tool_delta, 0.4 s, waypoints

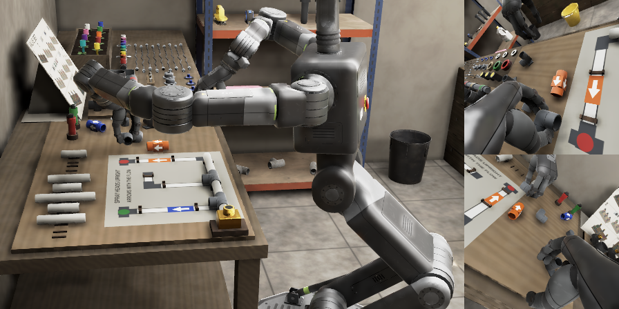R -53 619 1844, 0 100 0, -99 0 -15, 56, tips 15 11 125, 24 82 125, 6 83 126, -10 40 66, -22 39 59. L -285 647 1677, -1 100 0, -58 0 -81, 27, tips 15 -25 124, 24 -67 125, 6 -67 125, -10 -43 56, -22 -42 51. Base. Camera 1571, 1 38 92, 100 -2 0

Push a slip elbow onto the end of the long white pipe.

R501500500500500500501t500499500i500500500m500500500r500500500l500500500 L583443487500501500485t501483496i499511497m500507498r500500500l500500500 B500500500
